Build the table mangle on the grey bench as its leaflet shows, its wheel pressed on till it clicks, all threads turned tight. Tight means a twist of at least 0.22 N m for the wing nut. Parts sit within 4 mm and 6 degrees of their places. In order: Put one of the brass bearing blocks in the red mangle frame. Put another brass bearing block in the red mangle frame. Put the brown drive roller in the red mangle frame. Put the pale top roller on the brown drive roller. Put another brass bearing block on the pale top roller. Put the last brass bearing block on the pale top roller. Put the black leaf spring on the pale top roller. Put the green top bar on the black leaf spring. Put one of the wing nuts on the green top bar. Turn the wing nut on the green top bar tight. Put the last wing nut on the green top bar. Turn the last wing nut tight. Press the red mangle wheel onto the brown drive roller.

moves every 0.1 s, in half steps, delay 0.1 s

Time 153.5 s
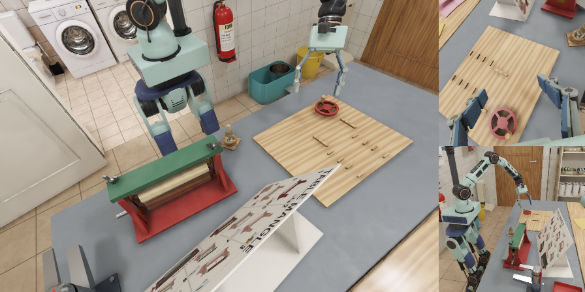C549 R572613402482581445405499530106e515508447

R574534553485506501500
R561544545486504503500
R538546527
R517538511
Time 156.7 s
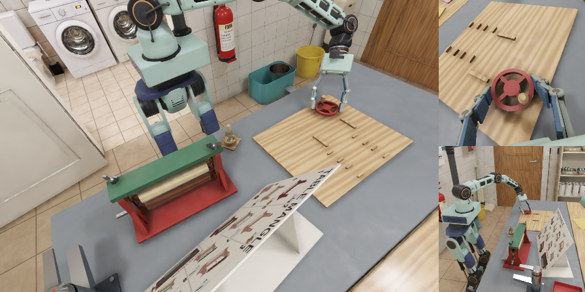C549 R587640411478574436406500533082e526546455

R499464498
R496438497
R487424493
R469418480504500495500e472386479
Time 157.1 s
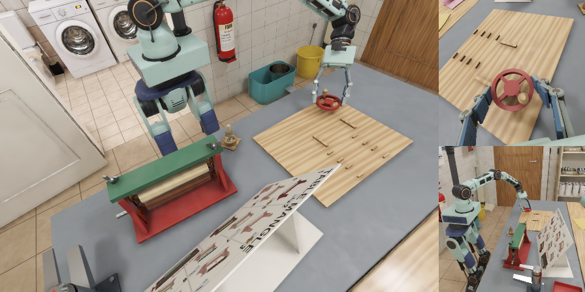C549 R586628411478574436406501533082e524534455

R446424468510502490500
R427438458515504485500
R415454453515504485500
R412462450516504487500
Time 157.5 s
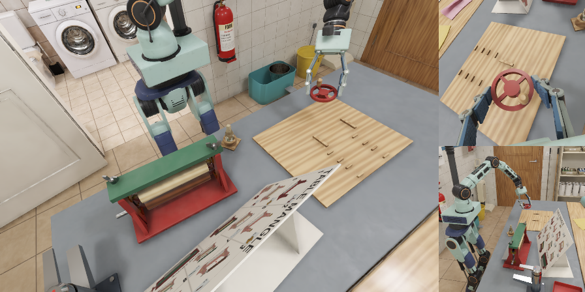C549 R572614402486581443406508534082e512504447

R411464448516504487500
R411464448515504485500
R412464450515504485500
R411462448517504486500
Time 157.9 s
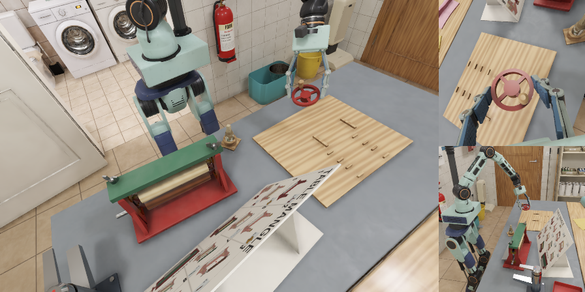C549 R552607391496588453408515537082e494484440

R412462447517504486500
R412464447515504485500
R413466449515504485500
R411464448514502483500
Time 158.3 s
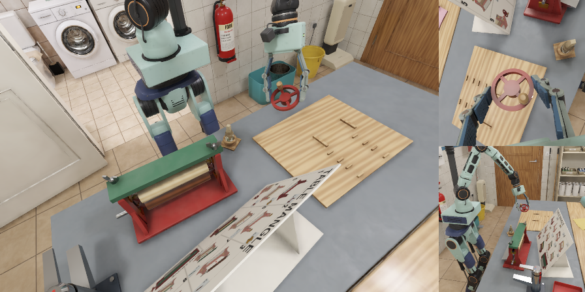C549 R533599379506593465412522542082e473472433

R412466447512502484500
R412466447511502483500
R412468447511502483500
R410468447510504481500
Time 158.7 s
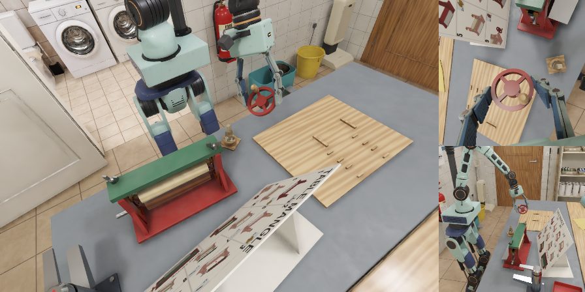C549 R513591368519594473416530545082e453466432

R410470447511504483500
R410470447511502483500
R411470446512502480500
R411468446510502481500
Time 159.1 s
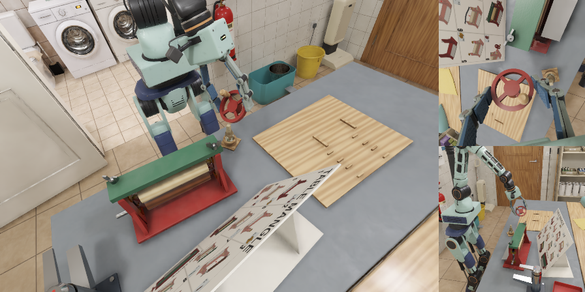C549 R493585356533592481423538551082e442464432

R412468447510502481500
R411472448510502481500
R410476447509502479500
R408482443509502479500
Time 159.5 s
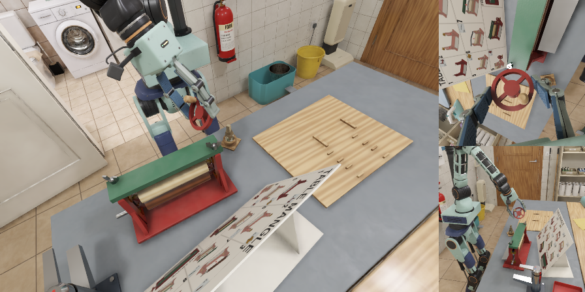C549 R474578345547587487430546555082e436466425

R409488445509502479500e455524438
R409494445506504478500
R407498446506504478500
R407504446505502477500
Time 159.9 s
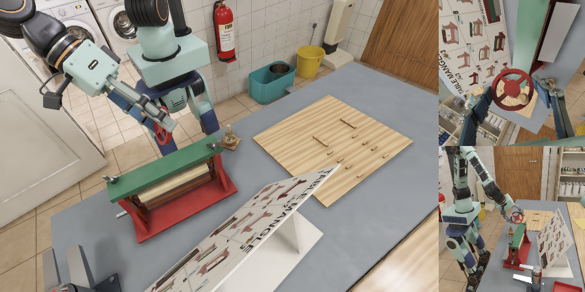C549 R453576333561579491439553559082e425472411

R409508445504502478500
R409508445504504478500
R407508446504504478500
R407510446504504478500
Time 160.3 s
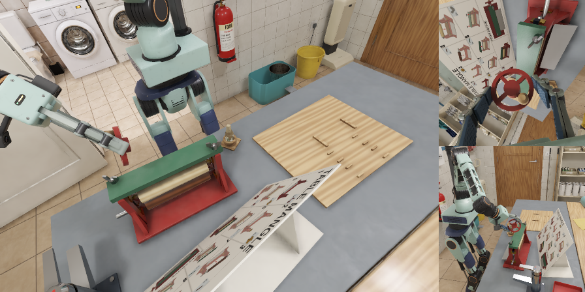C549 R433578321573568493450561562082e410486396

R409510445505504477500
R410514444505504477500
R415524448504504478500
R433552461502504483500
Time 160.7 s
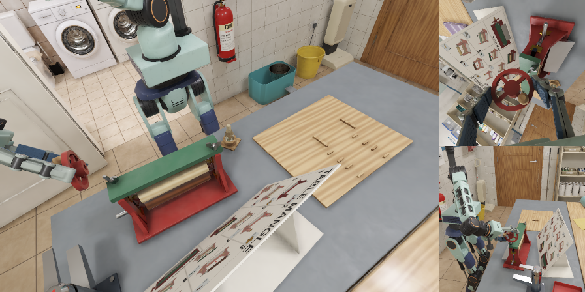C549 R413581309584554494462565566082e394509383

R455582472501504488500
R480598484
R494606494
R502608499
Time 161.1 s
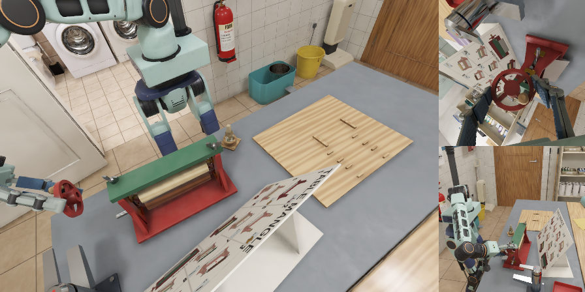C549 R406602305587549493467567567082e388530378

R502608499
R501602497
R502590499
R502570499
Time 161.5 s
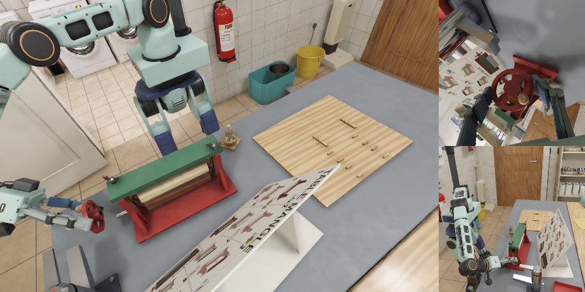C549 R407624305587550494467567567082e387547376

R500546500
R500522500
hold
hold
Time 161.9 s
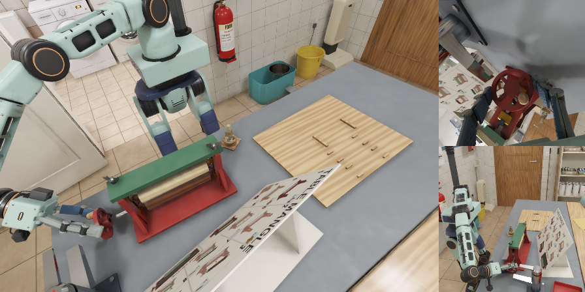C549 R407630305586550493467567567082e387552375

hold
R505500502
R512500505
R515500508
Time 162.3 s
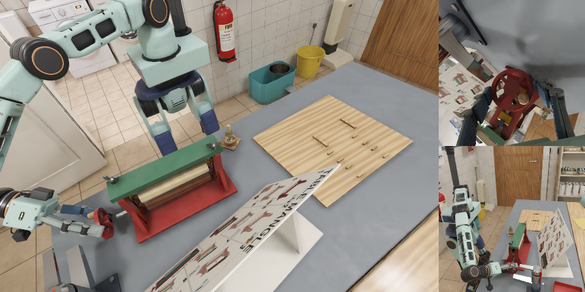C549 R408630306586550493467567567082e387550375

R514500508
R510498506
R509498504
R509500504
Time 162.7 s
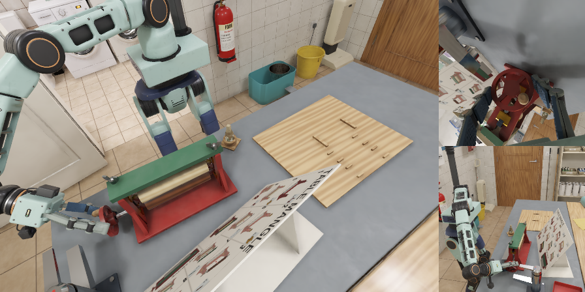C549 R411630307586550493467567567082e387547375

R508500502
R504500503
hold
hold
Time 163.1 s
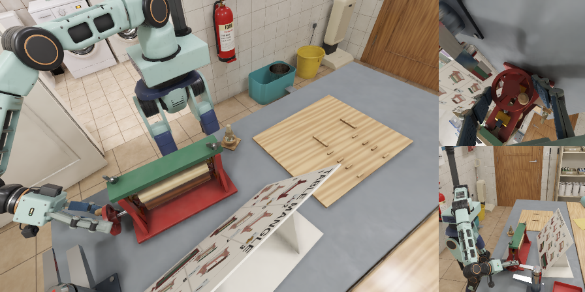C549 R412630307586550493467567567082e387545375

R507498505
R515498508
R515500506
R510500506
